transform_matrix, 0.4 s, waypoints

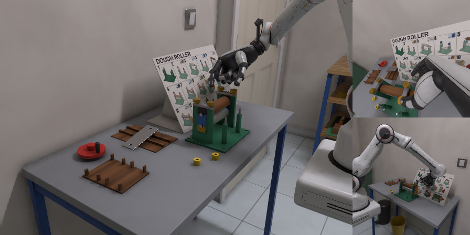R 565 -162 173, -17 79 -60, 98 5 -21, 55, tips 21 15 177, 21 119 179, 9 62 105, -14 57 93, -30 56 84. Base. Camera 52 881 496, 54 -76 -38, -81 -58 1
matrix: 0.139 0.976 -0.169 0.565 0.617 0.048 0.786 -0.162 0.775 -0.213 -0.595 0.173; gripper: 0.055; thumb: 0.021 0.015 0.177; index: 0.021 0.119 0.179; middle: 0.009 0.062 0.105; ring: -0.014 0.057 0.093; little: -0.030 0.056 0.084
base: 0.000 0.000 0.000

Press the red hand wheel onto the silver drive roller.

matrix: -0.034 0.995 -0.099 0.623 0.863 0.079 0.499 -0.031 0.504 -0.068 -0.861 0.177; gripper: 0.070; thumb: 0.021 0.004 0.177; index: 0.021 0.129 0.178; ring: -0.014 0.058 0.093
